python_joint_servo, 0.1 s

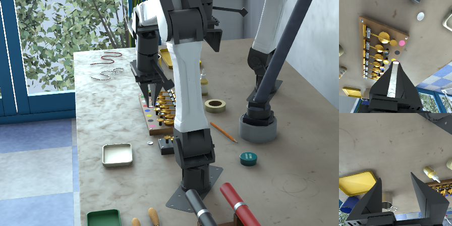R joints -8 -12 116 74 87 -42, 251 -348 115, 5 5 -100, -56 83 1, 75. L joints 47 11 102 53 90 -1, 289 59 72, 15 -17 -97, 74 68 0, 14. Camera -344 1312 705, 38 -82 -43, -91 -41 -3
right.servo_j([-0.144, -0.205, 2.023, 1.285, 1.517, -0.736])
right.gripper.move(0.075)
left.servo_j([0.813, 0.195, 1.789, 0.928, 1.569, -0.015])
left.gripper.move(0.014)

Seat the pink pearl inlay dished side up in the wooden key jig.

left.servo_j([0.838, 0.118, 1.895, 0.918, 1.569, 0.000])
left.gripper.move(0.013)
